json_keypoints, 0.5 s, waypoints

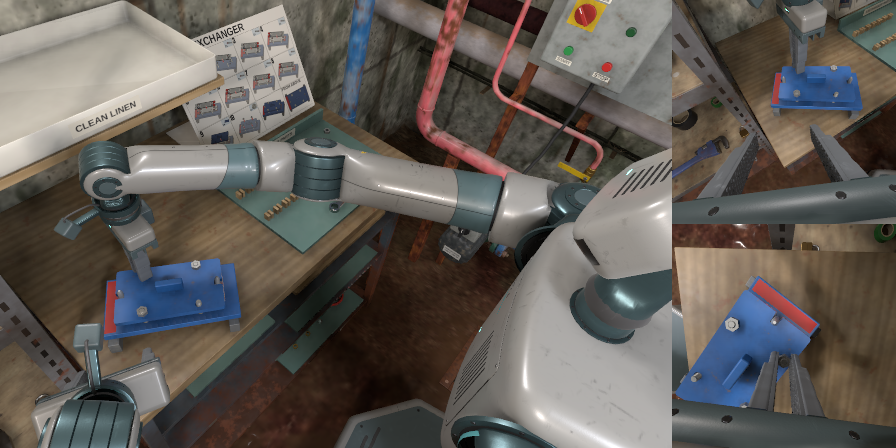R 733 79 91, 0 0 -100, 95 -31 0, 16. L 568 266 200, 52 -37 -77, -58 -82 0, 76. Base. Camera 231 381 848, 24 -61 -75, -87 -48 11
{"right": {"points": [732.0, 78.6, 211.4, 715.5, 84.7, 91.3, 749.6, 73.7, 91.4]}, "left": {"points": [505.0, 310.8, 291.6, 540.3, 227.1, 199.7, 595.6, 305.6, 199.6]}, "base": [0.0, 0.0, 0.000]}

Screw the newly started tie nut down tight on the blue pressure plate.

{"right": {"points": [732.5, 78.7, 211.9, 708.8, 81.1, 91.8, 756.5, 77.1, 91.9]}, "left": {"points": [505.0, 310.6, 291.6, 540.3, 227.0, 199.7, 595.6, 305.5, 199.6]}}
